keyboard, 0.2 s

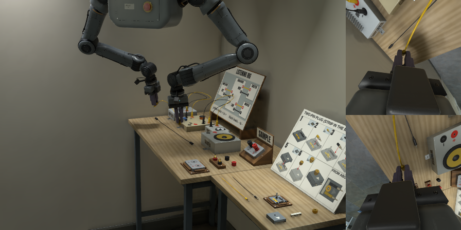R 32 611 2054, 7 99 9, 99 -9 12, 10. L -103 622 2440, 14 96 26, -50 29 -82, 10. Base. Camera 1580, 0 27 96, 100 0 0

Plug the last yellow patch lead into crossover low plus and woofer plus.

R> d26 r7 w8 i7 e2 j1 x10 L> d31 r6 s12 k5 q6 l8 x10
